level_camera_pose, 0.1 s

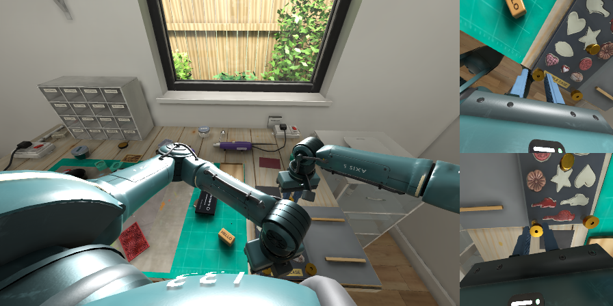R 204 478 326, 0 100 -2, -99 0 -13, 25. L 88 472 135, -2 100 1, 96 2 29, 34. Base. Head 28 40. Camera 545, 0 64 77, 100 0 0
R551620331500600498401500487025 L522618284498600501596502529034 B500500500 E500500

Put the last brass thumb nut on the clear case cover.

R552620331500600498401500487016 E499500
